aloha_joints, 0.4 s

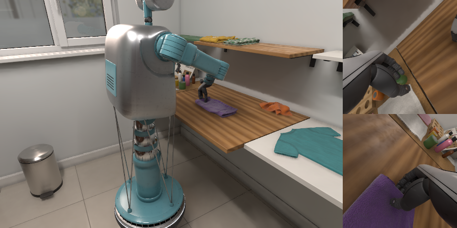R joints 72 -1 -90 57 80 -55 -29, 480 80 798, -2 -21 -98, 8 97 -21, 20, tips 15 26 124, 21 63 125, 4 60 126. L joints 82 90 -87 134 51 -57 56, 411 353 963, 0 0 -100, -100 0 0, 29, tips 15 -25 124, 21 -69 125, 4 -69 125. Torso joints 312. Base. Camera -389 -1020 1328, 44 80 -41, 87 -50 -2
[1.434, 1.568, -1.527, 2.341, 0.888, -0.999, 0.984, 0.30, 0.015, -0.025, 0.124, 0.021, -0.069, 0.125, 0.004, -0.069, 0.125, 1.250, -0.025, -1.564, 0.997, 1.391, -0.964, -0.507, 0.21, 0.015, 0.026, 0.124, 0.021, 0.063, 0.125, 0.004, 0.060, 0.126, 0.312, 0.000, 0.000, 0.000]

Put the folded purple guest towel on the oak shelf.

[1.434, 1.568, -1.527, 2.341, 0.888, -1.000, 0.984, 0.30, 0.015, -0.024, 0.124, 0.021, -0.069, 0.125, 0.004, -0.069, 0.125, 1.250, -0.003, -1.565, 1.022, 1.387, -0.966, -0.501, 0.13, 0.016, 0.026, 0.124, 0.021, 0.054, 0.126, 0.004, 0.051, 0.126, 0.312, 0.000, 0.000, 0.000]
